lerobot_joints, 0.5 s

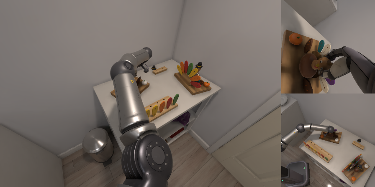R joints 119 52 -83 55 96 -86 -127, 265 -687 994, 5 -21 -98, 97 25 0, 34, tips 12 15 104, 20 62 105, 5 61 105, -9 36 47. Torso joints 779. Base. Head -78 45. Camera 67 -83 1455, 15 -69 -71, -98 -21 0
{"j1.pos": 118.8, "j2.pos": 52.0, "j3.pos": -83.2, "j4.pos": 55.2, "j5.pos": 96.0, "j6.pos": -86.4, "j7.pos": -126.7, "grip.pos": 42, "thumb_x.pos": 12.4, "thumb_y.pos": 15.4, "thumb_z.pos": 104.2, "index_x.pos": 20.0, "index_y.pos": 62.4, "index_z.pos": 105.1, "middle_x.pos": 5.0, "middle_y.pos": 61.4, "middle_z.pos": 105.1, "ring_x.pos": -8.6, "ring_y.pos": 35.9, "ring_z.pos": 47.2, "t1.pos": 779.3, "forward.pos": 0.0, "left.pos": 0.0, "turn_left.pos": 0.0, "pan.pos": -77.8, "tilt.pos": 45.0}

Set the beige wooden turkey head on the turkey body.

{"j1.pos": 118.6, "j2.pos": 52.1, "j3.pos": -82.9, "j4.pos": 55.2, "j5.pos": 96.0, "j6.pos": -86.1, "j7.pos": -126.9, "grip.pos": 47, "thumb_x.pos": 12.3, "thumb_y.pos": 13.0, "thumb_z.pos": 104.3, "index_x.pos": 20.0, "index_y.pos": 64.8, "index_z.pos": 105.2, "middle_x.pos": 5.0, "middle_y.pos": 63.8, "middle_z.pos": 105.5, "ring_x.pos": -8.6, "ring_y.pos": 35.5, "ring_z.pos": 47.9, "t1.pos": 779.3, "forward.pos": 0.0, "left.pos": 0.0, "turn_left.pos": 0.0, "pan.pos": -77.7, "tilt.pos": 45.0}
